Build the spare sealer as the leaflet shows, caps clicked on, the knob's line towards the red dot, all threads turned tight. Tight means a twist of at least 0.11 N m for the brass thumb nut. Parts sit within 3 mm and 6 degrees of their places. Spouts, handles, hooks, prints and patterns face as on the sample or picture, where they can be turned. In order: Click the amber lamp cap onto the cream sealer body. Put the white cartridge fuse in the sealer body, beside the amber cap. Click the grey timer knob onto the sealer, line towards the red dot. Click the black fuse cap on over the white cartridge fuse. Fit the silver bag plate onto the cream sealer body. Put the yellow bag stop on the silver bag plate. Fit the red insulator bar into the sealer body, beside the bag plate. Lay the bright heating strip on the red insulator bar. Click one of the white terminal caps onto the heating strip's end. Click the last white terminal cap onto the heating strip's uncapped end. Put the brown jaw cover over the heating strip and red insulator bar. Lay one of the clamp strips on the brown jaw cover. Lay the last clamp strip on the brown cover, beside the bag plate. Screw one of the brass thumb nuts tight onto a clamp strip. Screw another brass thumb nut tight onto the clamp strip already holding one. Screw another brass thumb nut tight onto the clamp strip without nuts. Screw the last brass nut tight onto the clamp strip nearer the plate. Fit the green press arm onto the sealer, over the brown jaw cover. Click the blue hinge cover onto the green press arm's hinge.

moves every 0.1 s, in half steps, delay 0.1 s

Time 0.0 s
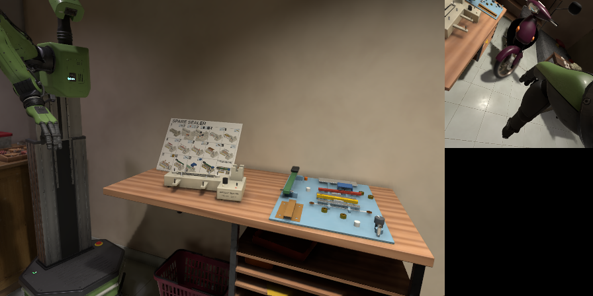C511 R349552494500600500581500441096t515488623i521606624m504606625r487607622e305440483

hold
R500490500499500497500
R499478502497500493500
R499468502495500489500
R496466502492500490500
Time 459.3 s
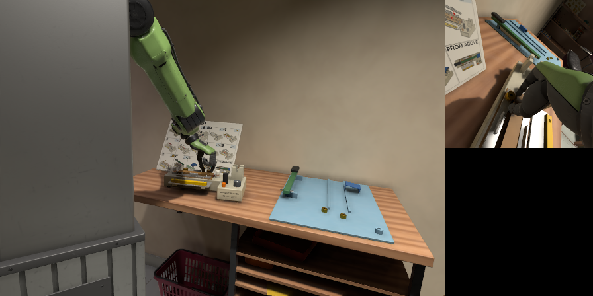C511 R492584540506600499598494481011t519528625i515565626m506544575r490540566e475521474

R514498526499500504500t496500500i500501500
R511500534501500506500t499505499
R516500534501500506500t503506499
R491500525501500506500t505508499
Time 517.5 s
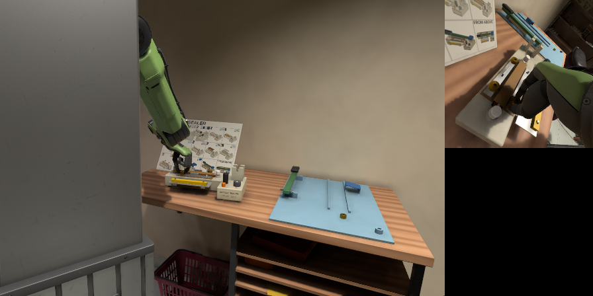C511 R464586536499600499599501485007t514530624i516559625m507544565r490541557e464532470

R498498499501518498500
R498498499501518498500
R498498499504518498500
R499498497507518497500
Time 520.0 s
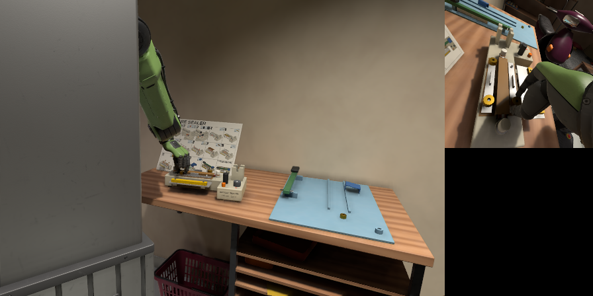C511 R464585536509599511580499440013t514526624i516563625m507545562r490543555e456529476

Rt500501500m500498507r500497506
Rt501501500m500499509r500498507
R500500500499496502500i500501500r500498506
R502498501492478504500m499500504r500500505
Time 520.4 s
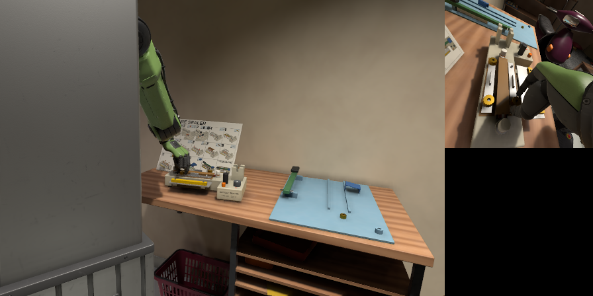C511 R464585536509599511580499440013t515527624i515566625m507543570r490541562e456529476

R502498501486456507500
R503498502482444510500m500500502
R503498502485442509500
R502498501492442504500m500501502
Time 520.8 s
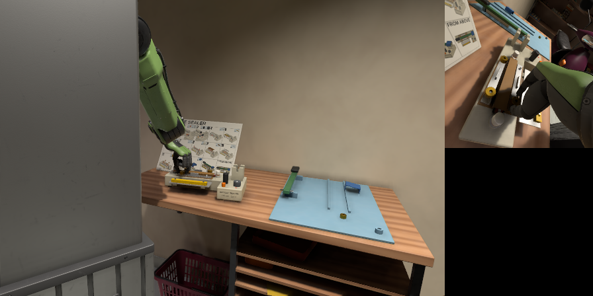C511 R464585536501600502595500468013t515527624i515567625m506543573r490541566e460530473

R500500500499442502500
R500502500502442501500
R499502502503446499500
R498502499501466498500
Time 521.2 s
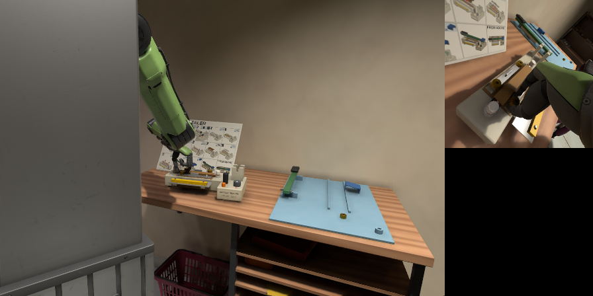C511 R464585536499600501600500509014t515527624i515567625m506544574r490541566e468533466

R498502499500486500500
hold
hold
R499500502t500504500i500497500
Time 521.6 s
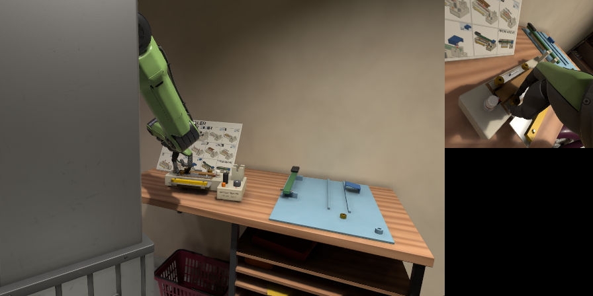C511 R464585536500600501598500520014t515527624i515567625m506544574r490541566e472534463

R499500502500502500500i500496500
Rt500504500i500496500
Rt500499500i500495500
Ri500495500
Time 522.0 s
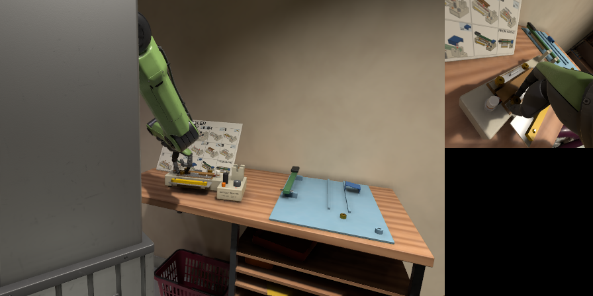C511 R464585536499600501598500519009t515529624i515563625m506544574r490541566e471534464

Rt500502500i500499500
R500498500500506500500t501516496i502487495m500500498r500500499
R498498499502514501500t503527491i505477490m500500497r500500497
R500500500502518501500t503527490i505476489m500500497
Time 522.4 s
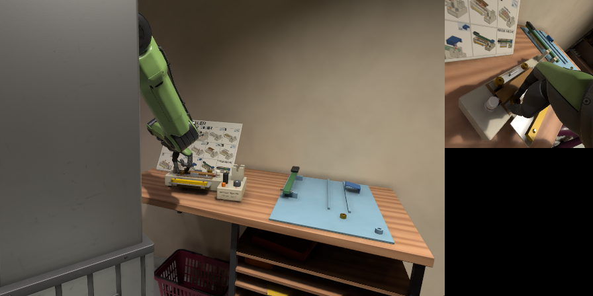C511 R464585536499600501599501516007t515530624i516560625m506544573r490541565e471534464

R500498500500518500500t504528489i502474488m500500497r500500497
R499500504499518502500t506531486i499472485m500500497r500500497
R500500500497518501500t508535484i507470484m500500497
R499498497498518499500t509535483i507469483m500500497r500501497
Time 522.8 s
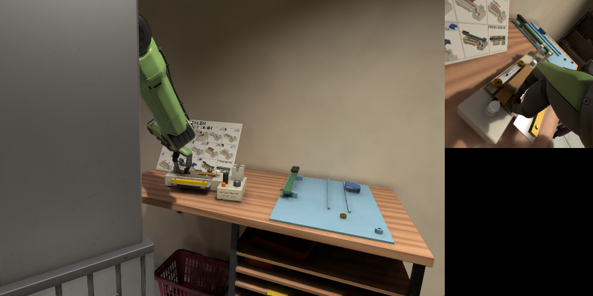C511 R464586537499600501600501503005t512531624i516559625m506544570r490541561e468534466

R501498498498518499500m500500497r500501497
R500498500498518499500m500500497
R500498500498518499500m500500497r500501497
R498498499498518499500
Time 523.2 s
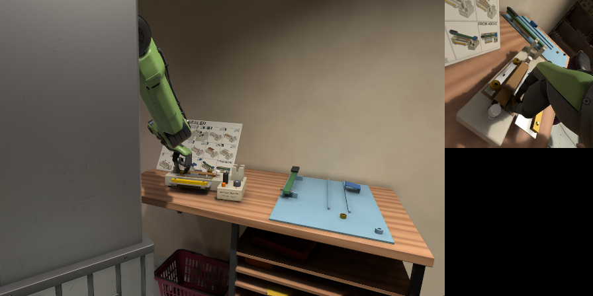C511 R464586536499600500600501490005t513531624i516559624m506544566r490542558e465532469

R498498499498518499500t509535483m500501497
R498498499500518500500
R499498497501518498500
R499498497504518498500
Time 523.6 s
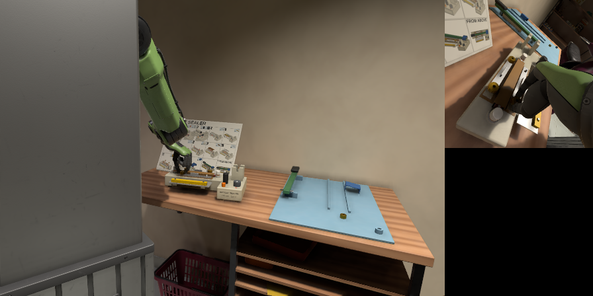C511 R464586536500600500597500478006t513531624i516559625m506545563r490542556e462531472

R499498497504518498500
R499498497504518498500
R499498497507518497500
R499498497507518497500
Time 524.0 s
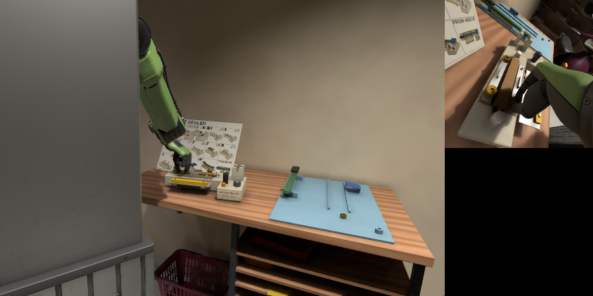C511 R464586536501600502594499465006t513531624i516559624m506545563r490542556e460530473

R499498497507518497500t510536483i506470484r500501500
R499498497507520497500
R499498497507520497500
R499498497505518496500
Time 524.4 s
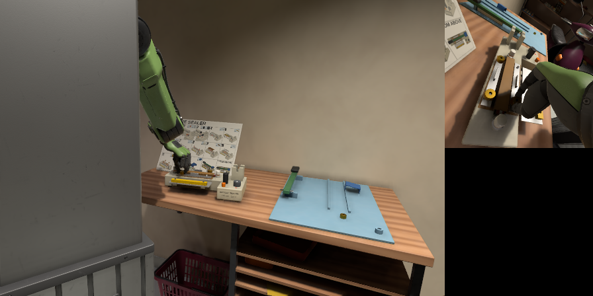C511 R464586536505600507588499453006t512531624i517559625m506545563r490543556e459530474

R499498497505518496500
R499498497505518496500t512536483
R499498497505518496500
R499498497504512498500
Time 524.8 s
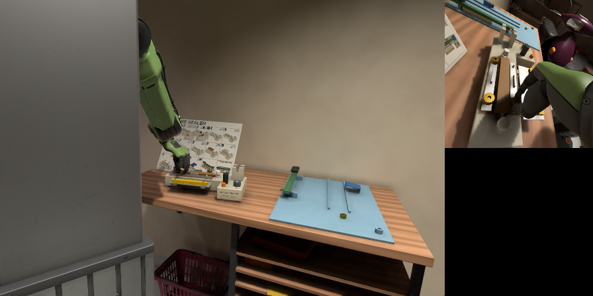C511 R464586536508599510582499443006t512531624i517559625m506545563r490543556e457529475

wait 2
Rt510528488i503476489
Rt504510497i501492497
Rt500499500i499501500
Rt500498500i498502500
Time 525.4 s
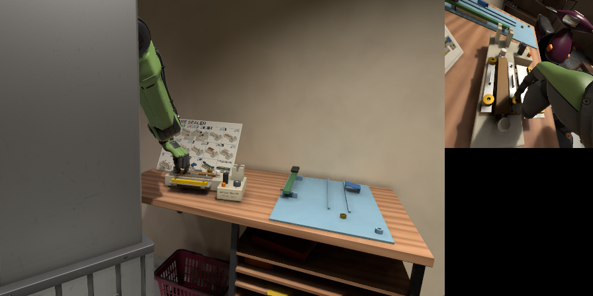C511 R463585536509599511580499440006t513531624i519560625m506545563r490543556e456529476

Rt500497500i499503500
R500500500t501497500i500504500
Ri500502500
hold
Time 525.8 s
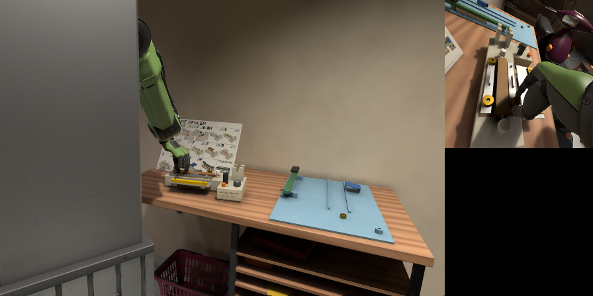C511 R464585536509599511580499440012t512527624i517563625m506545563r490543556e456529476

Rt501500500i499501500m500499505r500498504
Rt502500500i499502500m500499506r500499505
R500498500499496502500m500500506r500499505
R502498501492476504500i499502500m500500502r500499505
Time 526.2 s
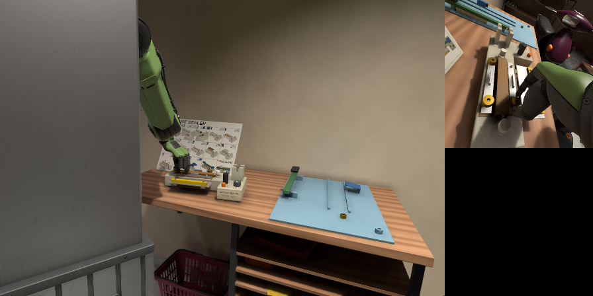C511 R464585536509599511580499440014t514526624i516565625m506544567r490542560e456528476

R503498502487456508500t501501500m500500502r500499505
R503498502483444511500m500500502r500499504
R502498504485442509500
R501498503489442505500m500500502
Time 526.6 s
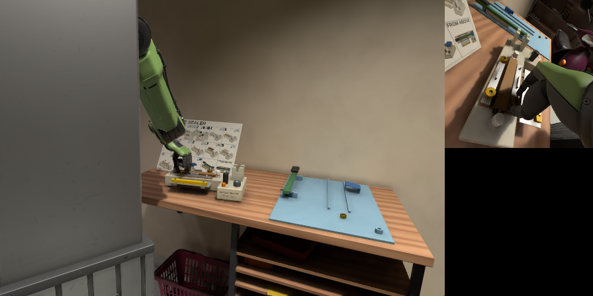C511 R464585536501600503595500467014t515527624i515567625m507544570r490541565e460530473

R500500500498442503500m500500502
R498502499502442501500m500500502
R500502500503446499500m500500502
R500502500503466499500
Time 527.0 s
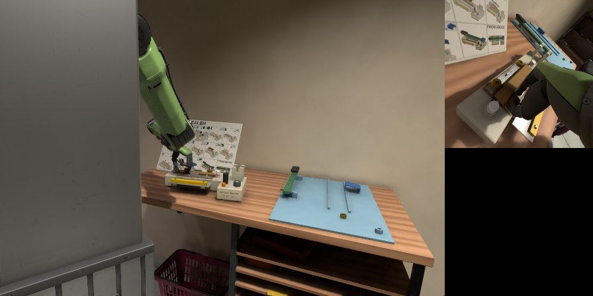C511 R464585536499600501600501508014t515527624i515567625m507544572r490541566e468533467

Rm500500502
R497500501500498500500
hold
hold
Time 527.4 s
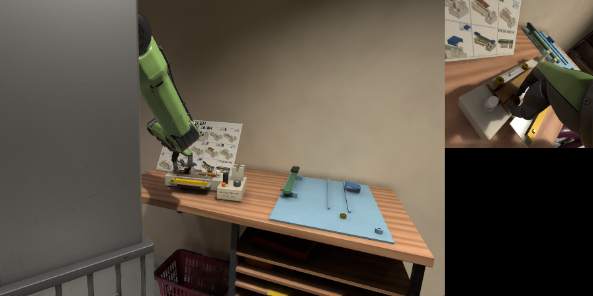C511 R464585536500600501598500519014t515527624i515567625m507544574r490541566e472534464

R500500500
hold
Rt500503500i500497500
hold
Rt500503500i500497500
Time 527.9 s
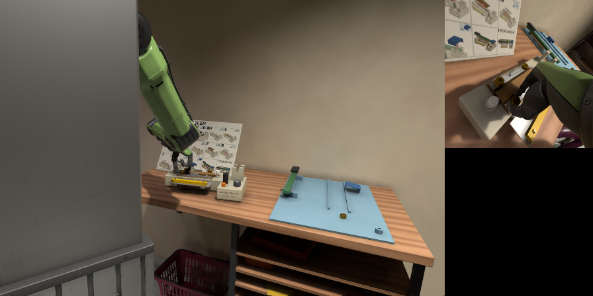C511 R464585536499600501598500519013t515527624i515567625m507544574r490541566e472534464

Rt500503500i500496500
Rt500498500
Ri500496500
Rt500499500i500499500
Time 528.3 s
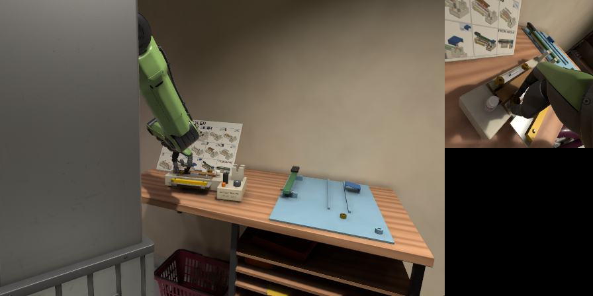C511 R464585536499600501598500519010t515528624i515562625m507544574r490541566e472534464

Rt501514497i502488496m500500498r500500499
Rt503528490i505475489m500500497r500500497
Rt505536484i507467482m500500497
Rm500500497r500500497
Rt504535484m500500497r500500497
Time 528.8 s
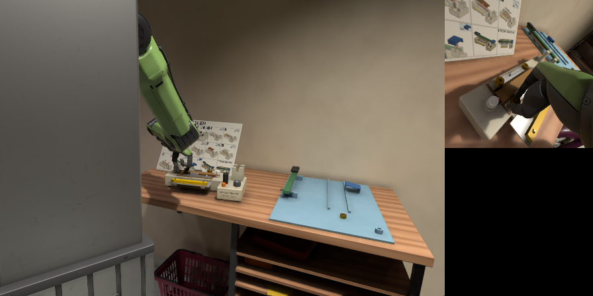C511 R464585536499600501598500519006t515531624i516560625m507544571r490541563e472534464

Rm500500497
Rm500500497r500501497
R500500500500504500500
R500500500502510501500m500500497r500501497
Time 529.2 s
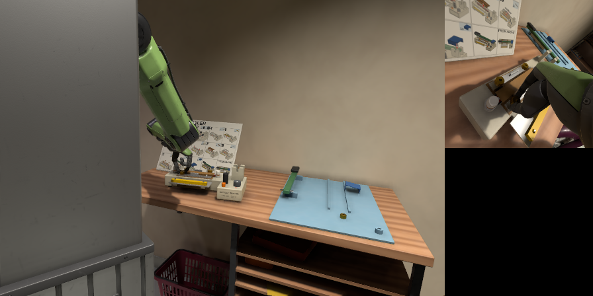C511 R464585536499600501598500519006t515531624i516560624m507544568r490541560e472534464

R500500500502516501500
R500500500500518500500m500500497r500501498
R500500500497518501500
R500500500497518501500t507535484m500501498r500501499
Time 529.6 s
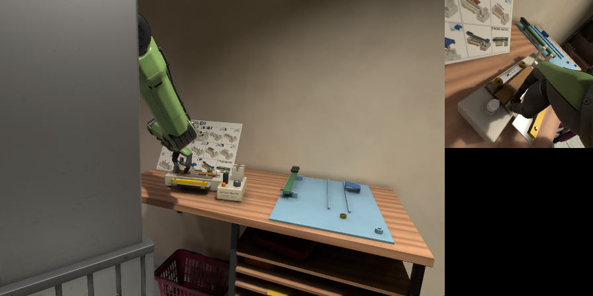C511 R464585537499600502600501508006t513531624i516559624m507544565r490542557e470534465

R501500498498518499500
R501500498498518499500
R499500497498518499500
R499500497498518499500
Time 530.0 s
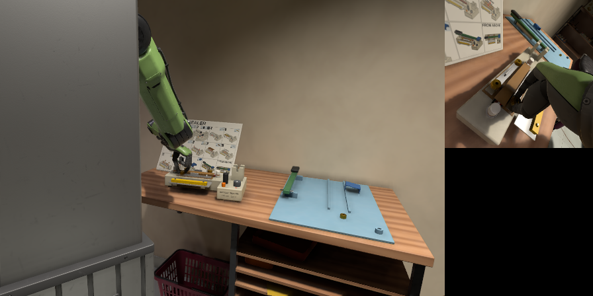C511 R464585537499600501600501495006t511531624i516559624m507545563r490543556e466533468

R499500497498518499500
R499498497498520499500t511535483i506469483
R499498497498520499500
R499500497498518499500
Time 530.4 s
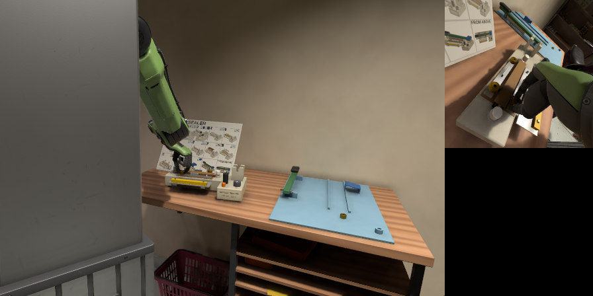C511 R464585537499600500598501482006t510532623i517559624m507545563r490543556e463532471

R499498497501518498500
R498498496504518498500t513535483i505469484
R499500494505518496500
R498498496507518497500
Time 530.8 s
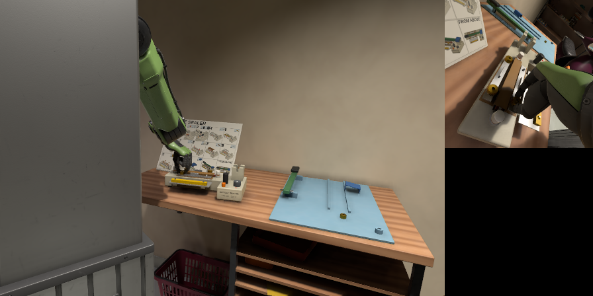C511 R464586537501600501595500470005t510532623i517559624m507545563r490543556e461530473

R499498497507520497500t515535483i505469484
R499500497507520497500
R499500497504516498500
hold
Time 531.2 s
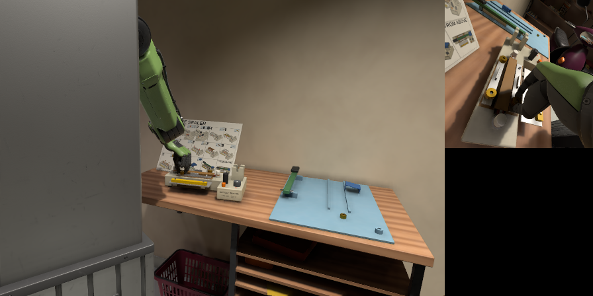C511 R464585536503600506591499458005t510532623i517559625m507545563r490543556e459530474

Rt516536483
hold
hold
Rt506519494i503484494
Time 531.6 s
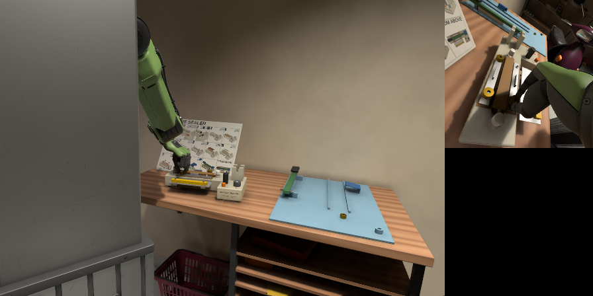C511 R463586535504600505590499456005t514532623i516559624m507545563r490543556e458530474

R504498505503500499500t499500500i500499500
Rt500499500i500501500
Rt501498500i500502500
R502500504t502498500i500503500
